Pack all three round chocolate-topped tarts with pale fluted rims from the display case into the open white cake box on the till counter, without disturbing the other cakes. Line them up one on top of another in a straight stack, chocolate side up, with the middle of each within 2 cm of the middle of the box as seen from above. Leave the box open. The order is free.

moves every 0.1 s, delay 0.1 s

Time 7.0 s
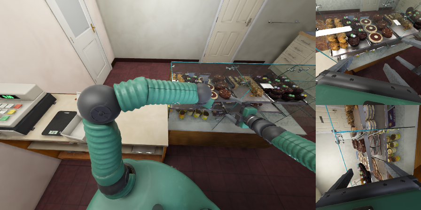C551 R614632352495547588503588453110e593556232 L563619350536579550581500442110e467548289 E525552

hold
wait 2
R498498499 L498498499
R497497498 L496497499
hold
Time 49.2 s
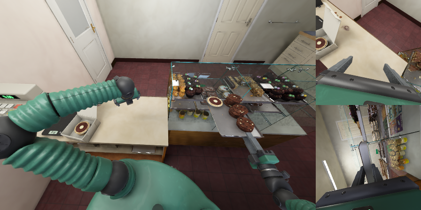C551 R623638308503512599500599488025e600561209 L460626358479586546592501540110e418554274 E525552

L555500494500515499500e520493517
L555500493500514499500
L555500492500514499500
L556500492500515499500
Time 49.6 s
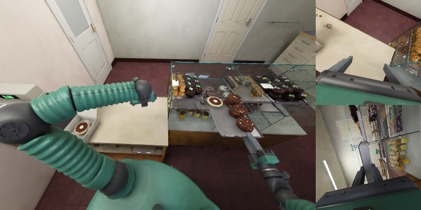C551 R622638308503512599500599488025e600561209 L484627356489586549598501520110e428551281 E525552

L555500493500515499500
L555499495501515498500
L555499496502514498500
L556498497502514498500
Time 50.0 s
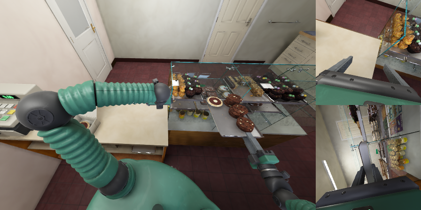C551 R622638308503512599500599488025e600561209 L505628354499586550600500501110e437549286 E525552

L556498499503515497500
L556497501504515496500
L556497502504514496500
L556497503505514496500
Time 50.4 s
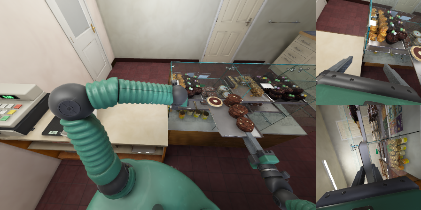C551 R622638308503512599500599488025e600561209 L533628353514584553598498478110e452550295 E525552

L556496505506514495500
L556495506506514494500
L555495507506514494500
L555496508507514494500
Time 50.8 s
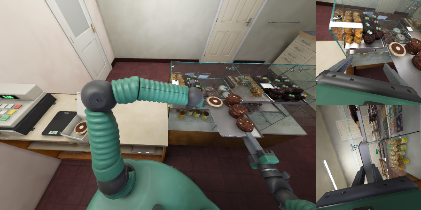C551 R622638308503512599500599488025e600561209 L554627355527580554592495461110e460554302 E525552

L555495509508513493500
L555495509507513493500
L552498511506512494500
L547503513506511495500
